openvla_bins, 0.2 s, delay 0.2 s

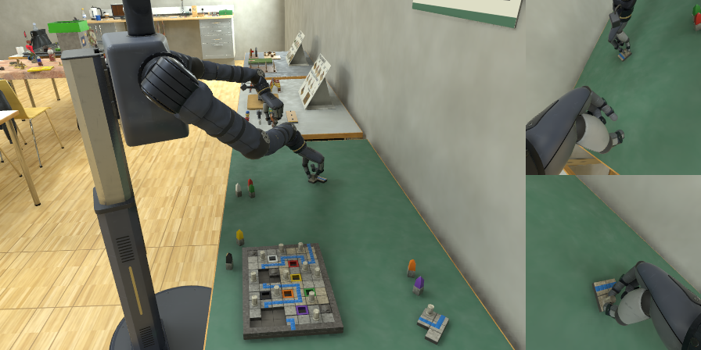R 199 0 1521, 4 89 45, 100 -6 4, 2, tips 15 35 124, 16 59 125, 6 44 73, -10 40 65, -21 39 59. L 43 -238 1750, 3 89 45, -70 -30 65, 8, tips 15 -30 124, 15 -64 126, 6 -43 74, -10 -40 66, -21 -39 60. Base. Camera 732, -3 -89 -46

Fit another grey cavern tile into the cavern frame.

126 122 118 128 122 125 0 128 129 128 128 126 128 128 128 127 128 128 127 128 128 126 128 128 128 128 128 128 22 128 128 128 128 128 128 128 128 128 128 128 128 128 128 128 128 128 128
